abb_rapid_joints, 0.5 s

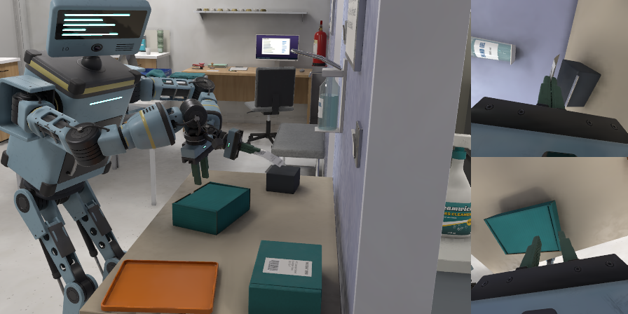R joints 102 20 -61 67 78 -100 44, 618 -128 183, 0 20 -98, -1 -98 -20, 33. L joints 109 61 -114 119 -15 -67 21, 597 328 152, 97 13 -21, -21 -2 -98, 0. Torso joints 426. Base. Camera 1361 -1399 672, -43 86 -28, 89 45 1
T_ROB_R: MoveAbsJ [102.2,20.1,-60.9,67.1,77.6,-99.6,43.5], vmax, fine, tool0;
T_ROB_R: g_MoveTo 33.5;
T_ROB_L: MoveAbsJ [108.5,61.2,-114.0,118.6,-14.6,-66.7,20.6], vmax, fine, tool0;
T_ROB_L: g_MoveTo 0.0;
Set_torso [425.9];
Set_base [0.0,0.0,0.0];

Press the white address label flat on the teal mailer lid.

T_ROB_R: MoveAbsJ [102.3,16.7,-61.8,63.8,76.5,-98.1,43.5], vmax, fine, tool0;
T_ROB_R: g_MoveTo 0.5;
T_ROB_L: MoveAbsJ [105.8,41.8,-112.8,121.9,-10.8,-85.7,19.3], vmax, fine, tool0;
Set_base [-0.1,-0.1,0.0];
